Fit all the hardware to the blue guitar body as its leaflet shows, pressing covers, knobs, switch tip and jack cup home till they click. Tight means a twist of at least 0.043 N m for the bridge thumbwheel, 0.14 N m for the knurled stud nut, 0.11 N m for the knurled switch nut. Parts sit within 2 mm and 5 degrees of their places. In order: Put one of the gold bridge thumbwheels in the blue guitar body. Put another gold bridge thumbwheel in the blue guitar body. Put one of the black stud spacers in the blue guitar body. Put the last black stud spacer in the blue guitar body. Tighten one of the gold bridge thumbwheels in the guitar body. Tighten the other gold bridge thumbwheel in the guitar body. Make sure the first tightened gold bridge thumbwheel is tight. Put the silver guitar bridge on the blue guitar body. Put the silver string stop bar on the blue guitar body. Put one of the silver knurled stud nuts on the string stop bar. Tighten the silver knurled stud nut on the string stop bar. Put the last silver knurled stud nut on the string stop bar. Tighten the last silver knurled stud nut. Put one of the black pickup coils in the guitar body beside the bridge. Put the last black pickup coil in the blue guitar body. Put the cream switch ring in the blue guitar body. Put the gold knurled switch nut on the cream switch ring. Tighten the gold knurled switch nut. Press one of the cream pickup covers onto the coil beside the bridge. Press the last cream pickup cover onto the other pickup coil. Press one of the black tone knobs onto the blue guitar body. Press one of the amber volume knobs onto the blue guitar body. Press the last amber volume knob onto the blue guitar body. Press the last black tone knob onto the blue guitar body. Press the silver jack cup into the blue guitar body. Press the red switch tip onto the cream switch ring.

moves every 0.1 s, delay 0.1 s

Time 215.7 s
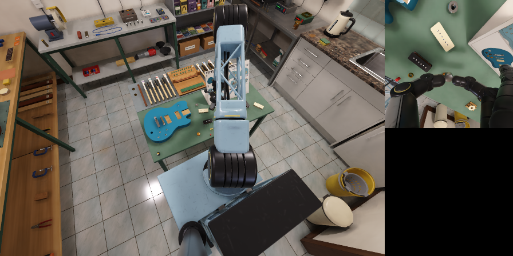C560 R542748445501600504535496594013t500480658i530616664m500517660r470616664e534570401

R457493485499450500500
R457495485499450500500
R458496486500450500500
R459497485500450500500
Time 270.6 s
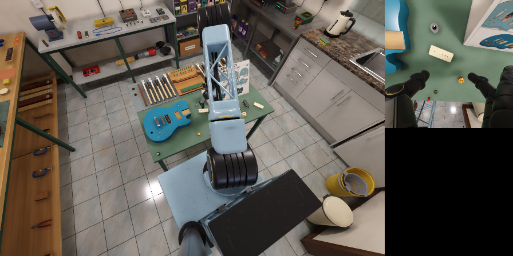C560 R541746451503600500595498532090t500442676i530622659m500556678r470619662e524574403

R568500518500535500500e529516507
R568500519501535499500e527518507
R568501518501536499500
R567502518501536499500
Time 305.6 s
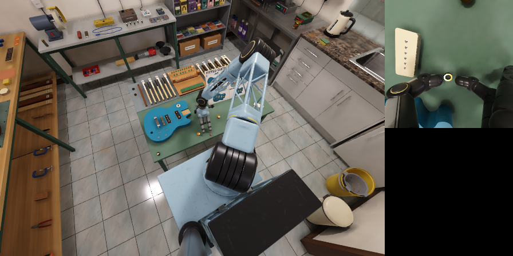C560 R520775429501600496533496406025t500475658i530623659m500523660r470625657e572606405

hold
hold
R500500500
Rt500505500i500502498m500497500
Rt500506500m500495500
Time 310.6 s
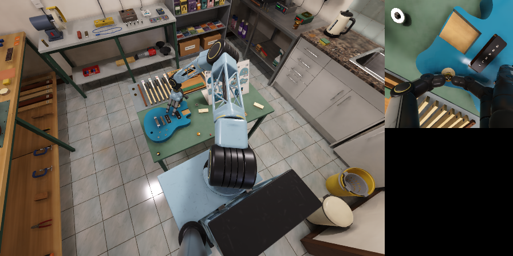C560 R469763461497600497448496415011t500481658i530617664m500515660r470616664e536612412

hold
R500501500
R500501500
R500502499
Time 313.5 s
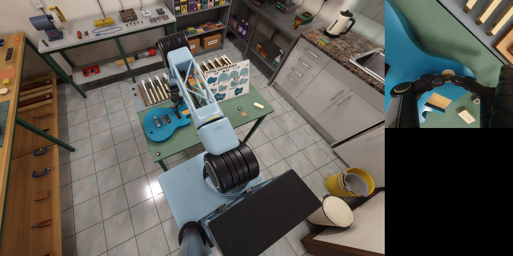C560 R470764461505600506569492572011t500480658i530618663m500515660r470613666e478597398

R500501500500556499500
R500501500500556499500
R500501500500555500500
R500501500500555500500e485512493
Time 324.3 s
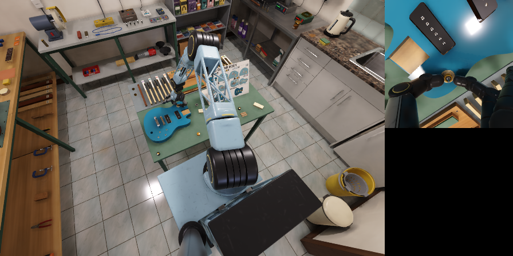C560 R469764461491600501401491511018t500478658i530625657m500519660r470624657e518600410

R502501500500450500500
R500500500500451500500
R499500500500452500500
R500500500500452500500
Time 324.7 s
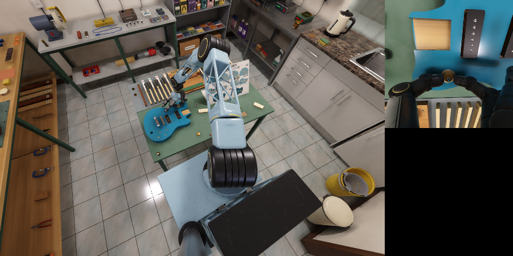C560 R469764460493600495418491443018t500478658i530625656m500519660r470624657e528607412

R501500500500451500500
R500500500500451500500
R500501500500451500500
R499501499500451500500
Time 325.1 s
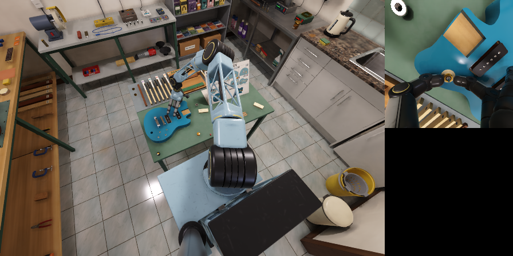C560 R470764461497600491475491404018t500478658i530625656m500519660r470624657e532613412

R499501499500451500500e509516501
R500499500500459500500t500503500m500496500
R501500500500476500500t500505500m500495500
R499500500500490500500t500505500m500495500
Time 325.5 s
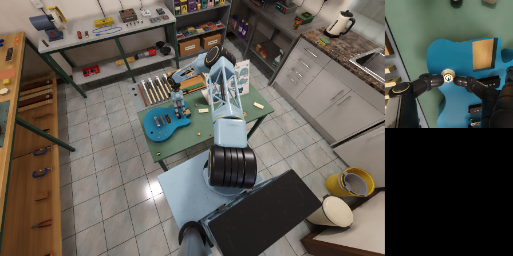C560 R470765460503600491536491407015t500479658i530625657m500518660r470624657e534618412

Rt500499500m500495500e507506499
Rt500500499i500499501m500497498r500499501
Ri500494505r500496504
R500501500i500493506r500495504
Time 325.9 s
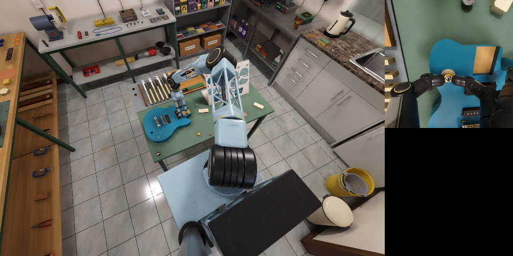C560 R469765460503600491540491409012t500479658i530625657m500515661r470624657e536620412

Ri500493506r500493506
R500500500500502500500t500501500i500494505r500493505
R500500500500518500500i500495504r500494504e489489500
R500500500500536500500r500496503
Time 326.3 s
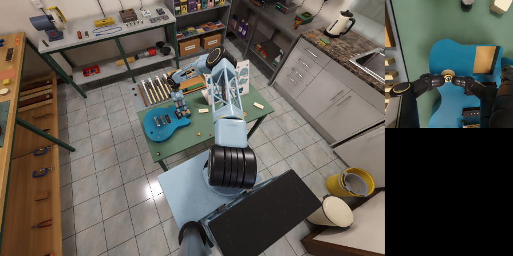C560 R470765460503600491538491408012t500480657i530616664m500516660r470616664e535618412

R499500500500547500500
R500500500500549500500m500497499
R501500500500549500500t500501500
R501500500500549500500
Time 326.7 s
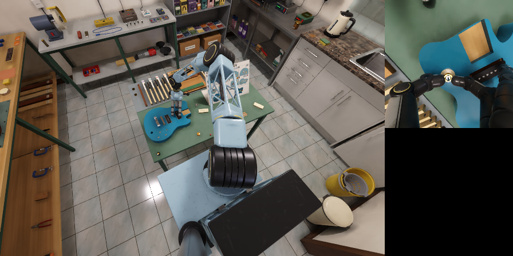C560 R469765460497600491474491404012t500480658i530614666m500515660r470614666e531612412

R500500500500549500500i500499500
R500500500499549500500
R500500500499549500500i500499500
R500500500500549500500
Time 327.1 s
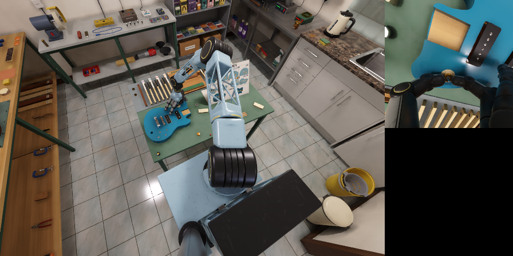C560 R469765461492600494418490444012t500480658i530613666m500515660r470613666e526606411

R500500500500549500500
R500500499500549500500
R500500499500550500500
R500500500500552500500
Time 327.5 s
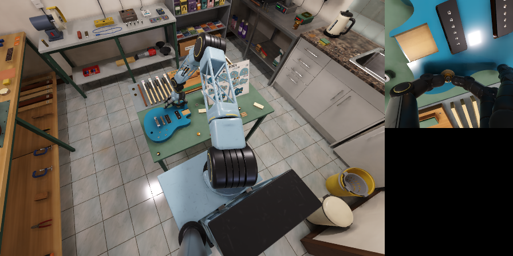C560 R469765461491600501401490511012t500480658i530613666m500515660r470613666e515599409

R500500500500553500500
R500500500499554500500
R500500500499555499500
R500500499500556499500
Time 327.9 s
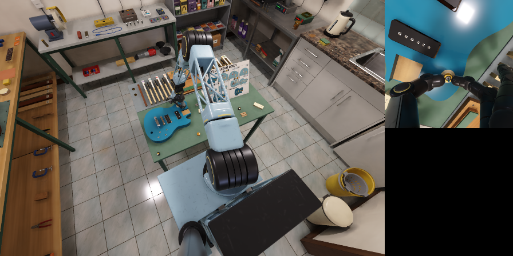C560 R470765461493600506436491577012t500480658i530613666m500515660r470613666e500595405

R500500499500557499500
R500500499500558499500
R500501500500559499500
R500501500500558499500
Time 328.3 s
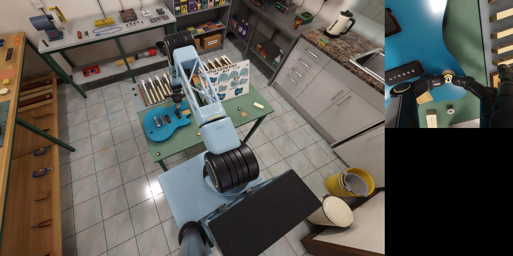C560 R470765461500600508513492599012t500480658i530613666m500515660r470613666e482596399

R500501500500556500500e465509484
R500501500500555500500
R500500500500554499500
R499500500500553499500
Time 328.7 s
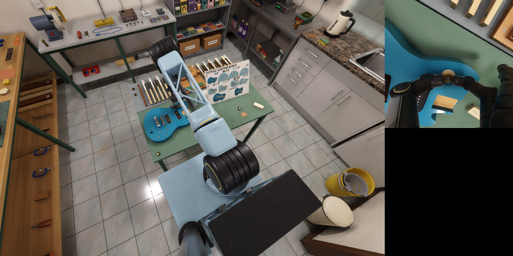C560 R470765461506600505581493559012t500479658i530613666m500515660r470613666e468600393

R499501500500552499500t500502499m500498499
R500501499500551500500e483514491
R500501499500551500500
R500500499500551499500m500497499
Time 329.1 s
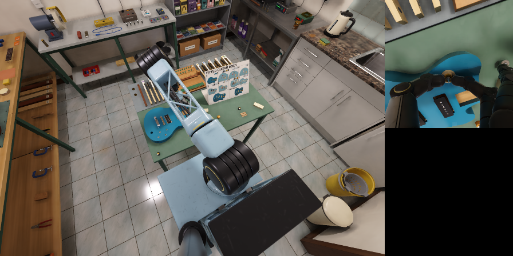C560 R470765461508600499599492488011t500480658i530613666m500515660r470613666e461606389

R500500500499551499500
R500500500500551500500
R500501500500548500500
R500501500500533500500i500503498m500499499r500502498
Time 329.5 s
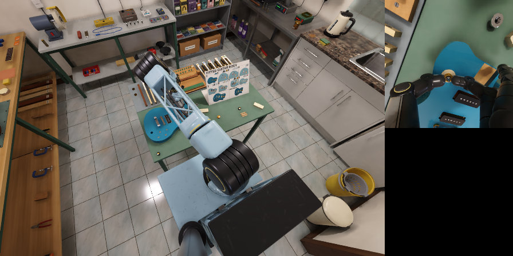C560 R470765461505600493566492425011t500480658i530613666m500515660r470613666e457611387

R500501500500513500500t500499500i500508495m500502499r500508494
R500500500500484500500t500498501i500509493m500504500r500511492
R500500500500461500500t500498500i500509493m500504500r500509493
R501499500500450500500
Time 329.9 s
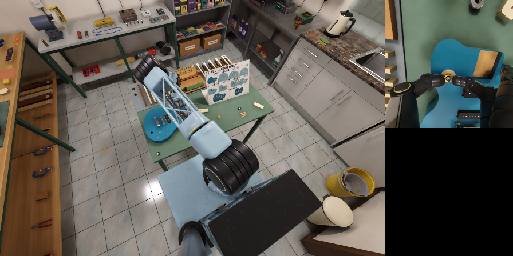C560 R470765461505600493563491422014t500480658i530621661m500518660r470623659e457611387

R500500500500449500500t500499500
R500500500500449500500r500502498
R500500500500449500500
R500499500500449500500
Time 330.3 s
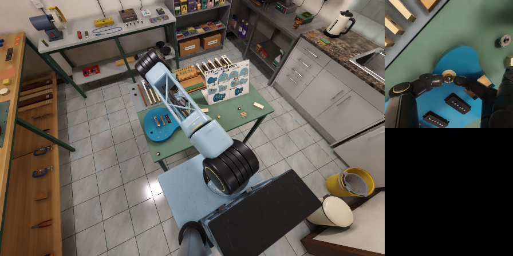C560 R470765461508600498598492484018t500478658i530625657m500520660r470623659e462605390

R500499500500448500500
R501500500500447500500
R500500500500447501500
R500500499500447501500
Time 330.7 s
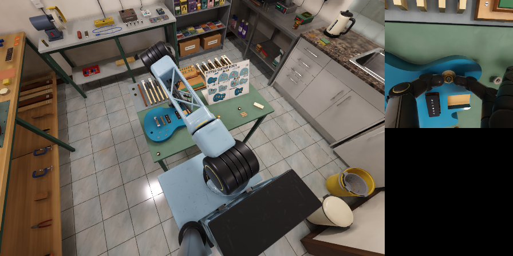C560 R470765461507600504583491556018t500478658i530625657m500520660r470623659e470600394

R500499500500447501500
R500500500500446500500
R500499500500445500500
R500499500500444501500
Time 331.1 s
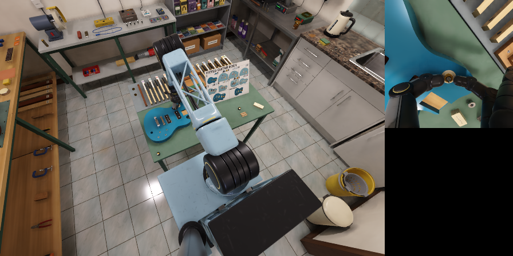C560 R470765461502600508520492598018t500478658i530625657m500520660r470623659e483595400

R501500500500443501500
R501501500500443501500
R500500500500444500500
R501500499500445500500
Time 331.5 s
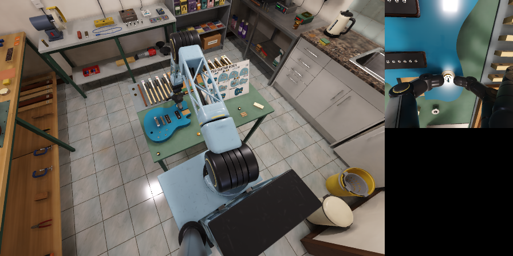C560 R469765461495600507443491582018t500478658i530625657m500520660r470623659e500595405

R501500499499446500500
R501500500499447501500
R500500501499448501500
R500500500500449501500
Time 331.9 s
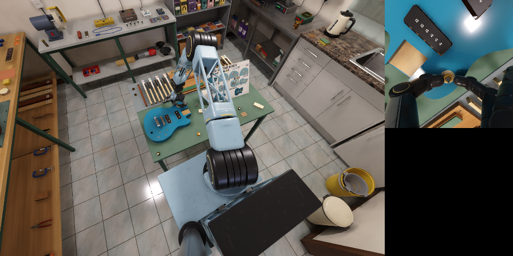C560 R469765461491600501402491518018t500478658i530625657m500520660r470623659e517600410

R500501499500451500500
R500500500500451500500
R500501499500451500500
R501500500500451501500
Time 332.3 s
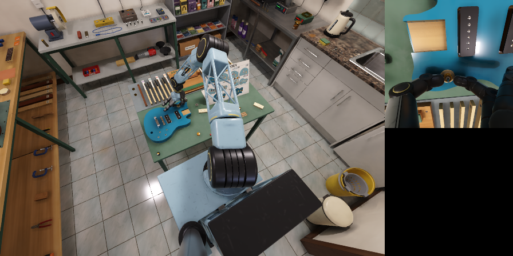C560 R469765461492600495414491449018t500478658i530625657m500520660r470623659e527607411

R501500500500452500500
R500500500500452500500
R499500500500451500500
R500500500500451500500e508514501
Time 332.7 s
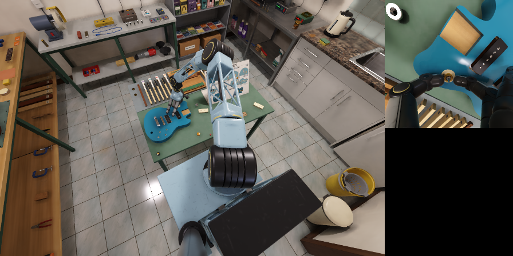C560 R470765460497600491467491406018t500478658i530625657m500520660r470623659e532613412

R500500500500451500500
R500501499500454500500t500502500m500498500r500502498e512519501
R500500500500468500500t500505500m500495500
R501501499500485500500e508509500
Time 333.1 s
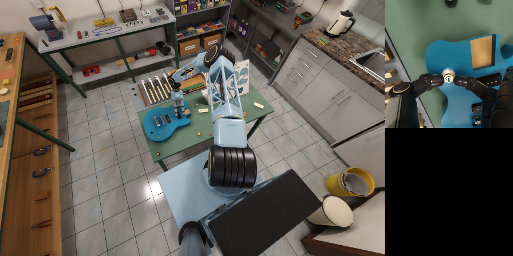C560 R470764460502600491533491406016t500479658i530625657m500519660r470622659e536618412

Rt500499500m500495500
Rt500499500m500499500
R500501499500500500500t500501499i500498502m500498498r500501499
Ri500496503r500499501
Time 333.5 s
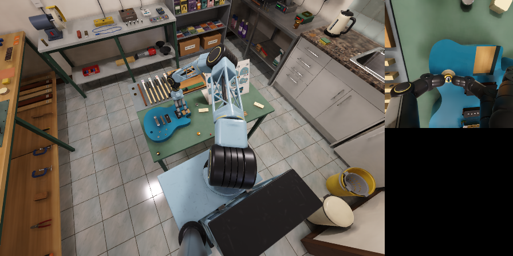C560 R470763460503600491539491409012t500480658i530625657m500515660r470622660e536618412

Rt500503499i500495504m500498499r500498502
R499500500500504500500t500502499i500496503
R499500499500521500500i500494505r500498501e483485500
R499500499500539500500i500494505e474475499
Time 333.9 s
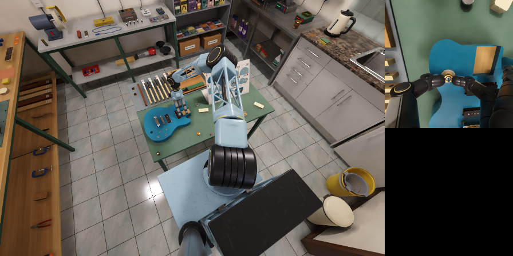C560 R470763460502600491536491407012t500480658i530620661m500516660r470619662e534616412

R499500500500549500500r500499501
R500500500500550500500t500502500r500495503
R501500500500550500500
R501500500499551500500r500498502
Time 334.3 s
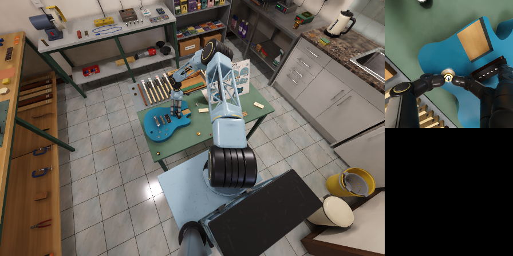C560 R469764460496600492469491405012t500480658i530614666m500516660r470615665e527608412

R500500499499551500500r500499501
R500500500500551500500
R500500499500551500500r500502498
R500500499500552500500
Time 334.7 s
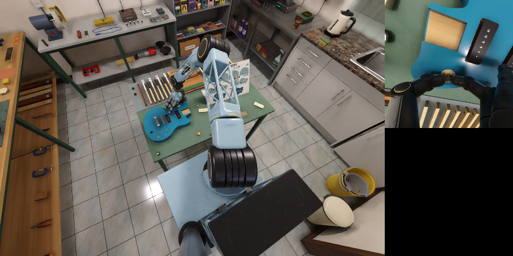C560 R469764461492600496414491450011t500481658i530614666m500515660r470610669e521602410

R500500499499552500500
R500500499499552500500
R500500500500553500500
R499500500500554499500
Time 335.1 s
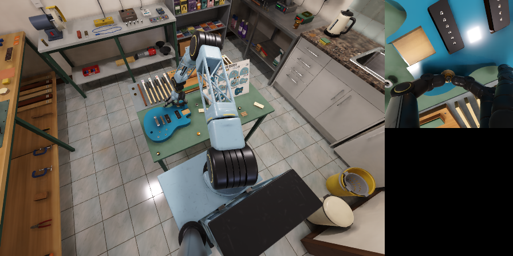C560 R469764461490600501403490522011t500481658i530614666m500515660r470613666e510596408

R499500500500556499500
R499501500500556500500
R500501500500557500500i500500499
R500500500500557499500
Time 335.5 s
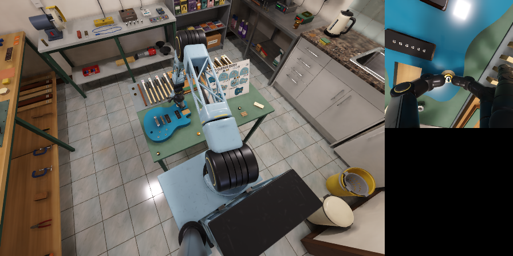C560 R470764461494600507448491585011t500481658i530614666m500515660r470613666e494594403

R500500500500556499500i500499500
R499500500500555499500
R500500500500555500500
R500501500500553500500
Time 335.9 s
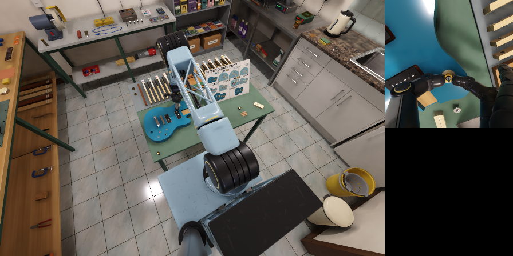C560 R470764461502600508526492596011t500480658i530613666m500515660r470613666e476595397

R500501500500552499500
R500500500500542499500t500501499m500499499r500502498
R499500500500524499500t500500501m500499500r500501500
R500501500500500500500t500499500m500501500
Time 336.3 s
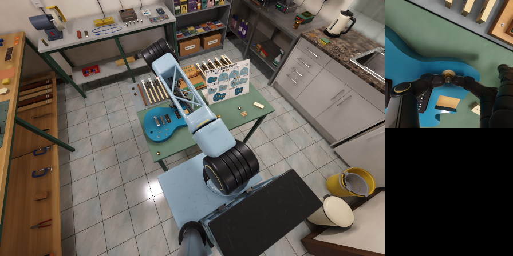C560 R470764461506600505580492560012t500480658i530613666m500516660r470612667e466600392

R500501500500477500500
R501500500500463500500t500498500m500501500r500501500
R501500500500458500500t500498500m500502500r500498502
R501500500500457500500t500498500i500504497m500503500r500503498
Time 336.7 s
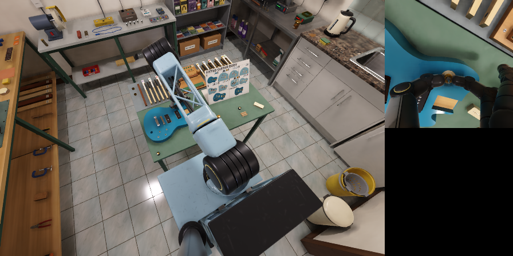C560 R470764461505600507556492583014t500479658i530613666m500517660r470614666e473597395

R500500500500458500500i500506496r500505496
R500499500500466500500t500505500i500511491m500495500r500512490
R500500499500480501500t500506500i500509493r500509492
R500500500500492501500
